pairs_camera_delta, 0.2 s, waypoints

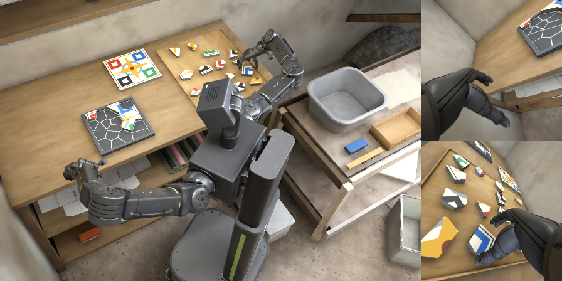R 186 -367 2086, -6 59 80, -100 -4 -4, 73, tips 13 -4 104, 20 81 105, 6 82 105, -8 34 55, -18 33 50. L -495 143 1578, -5 59 81, 78 53 -34, 79, tips 13 7 104, 20 -85 106, 5 -85 105, -8 -34 55, -18 -33 50. Base. Camera 1492, 6 -59 -80

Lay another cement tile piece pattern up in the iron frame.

R: position x=+0 y=+1 z=+2 grip=-2 thumb thumb_x=+0 thumb_y=+3 thumb_z=+0 index index_x=+0 index_y=-2 index_z=+0 middle middle_x=+0 middle_y=-2 middle_z=+0 ring ring_x=+0 ring_y=+0 ring_z=+0 little little_x=+0 little_y=+0 little_z=+0 | L: position x=+0 y=+0 z=+0 grip=-1 thumb thumb_x=+0 thumb_y=+1 thumb_z=+0 index index_x=+0 index_y=+1 index_z=+0 middle middle_x=+0 middle_y=+0 middle_z=+0 ring ring_x=+0 ring_y=+0 ring_z=+0 little little_x=-1 little_y=+0 little_z=-1
